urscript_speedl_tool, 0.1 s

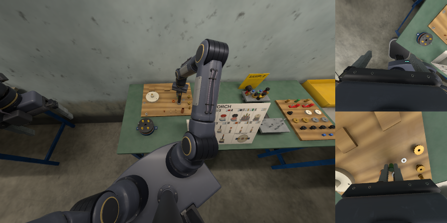R 91 705 571, 0 100 0, 95 0 -31, 15. L -408 356 164, 0 100 0, 85 0 52, 110. Base. Head -32 59. Camera 765, 0 86 51, 100 0 0

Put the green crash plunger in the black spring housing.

speedl(in_tool([-0.003, -0.003, -0.252, 0.00, 0.01, -0.15]), a=5) # right
rq_move(237) # right
speedl(in_tool([0.000, 0.000, 0.000, 0.00, 0.00, 0.00]), a=5) # left
rq_move(0) # left
set_base([0.000, 0.000, 0.00])
set_head([0.00, 0.00])
